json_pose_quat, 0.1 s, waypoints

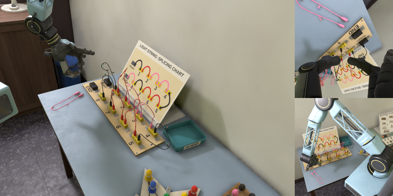R 625 162 176, 33 -37 -87, 92 33 21, 18, tips 0 -21 158, 30 123 158, 0 20 160, -30 124 157. Base. Camera -15 -559 751, 70 36 -61, 52 -85 9
{"arm": {"position": [0.625, 0.162, 0.176], "rotation": [0.252, 0.575, 0.777, -0.053], "gripper": 0.018, "thumb": [0.000, -0.021, 0.158], "index": [0.030, 0.123, 0.158], "middle": [0.000, 0.020, 0.160], "ring": [-0.030, 0.124, 0.157]}, "base": [0.000, 0.000, 0.000]}

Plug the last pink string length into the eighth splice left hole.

{"arm": {"position": [0.622, 0.168, 0.176], "rotation": [0.210, 0.480, 0.850, -0.054], "thumb": [0.000, -0.023, 0.158], "index": [0.030, 0.125, 0.157], "ring": [-0.030, 0.125, 0.157]}, "base": [0.001, 0.000, 0.000]}
